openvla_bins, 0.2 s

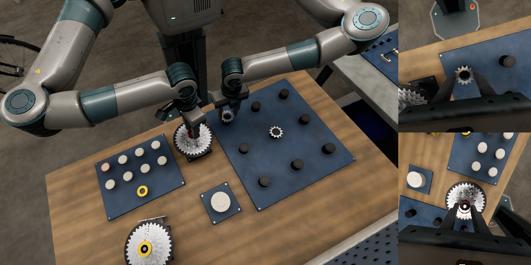R -24 -7 726, 8 47 88, -56 -70 43, 39. L 119 -74 850, 6 43 90, 94 -32 9, 58. Base. Camera 799, -6 -43 -90

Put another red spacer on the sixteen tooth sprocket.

126 130 131 129 132 126 58 128 128 128 128 128 128 95 128 128 128
